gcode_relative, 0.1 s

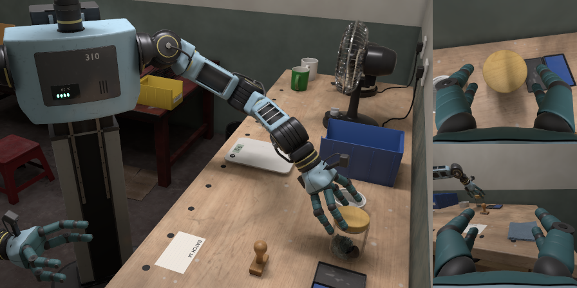R 490 -93 916, 55 83 11, 84 -55 -1, 98, tips 19 -57 131, 19 57 131, -19 58 131, -19 -58 131. L 592 507 912, 55 41 -73, 59 -81 0, 101, tips 19 59 132, 19 -58 131, -19 -58 131, -19 58 131. Camera 1196 -66 1527, -81 33 -49, 38 93 1

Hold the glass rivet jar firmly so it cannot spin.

T2 G91 G1 X-8.7 Y-6.5 Z10.6 A0.0 B0.0 C0.0 S100.9
